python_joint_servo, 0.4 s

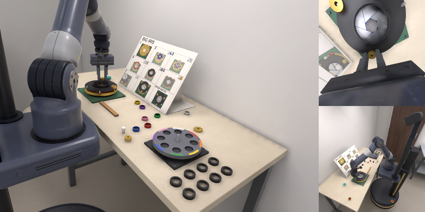R joints -49 47 76 0 57 153, 394 386 58, 0 0 -100, -97 24 0, 24. Torso joints 488. Base. Camera -109 -676 468, 59 68 -43, 78 -61 9
arm.servo_j([-0.856, 0.821, 1.334, 0.004, 0.989, 2.663])
arm.gripper.move(0.024)
torso.move(0.488)
base.move(0.000, 0.000, 0.000)

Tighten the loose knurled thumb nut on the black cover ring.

arm.servo_j([-0.858, 0.819, 1.336, 0.002, 0.982, 2.671])
arm.gripper.move(0.039)
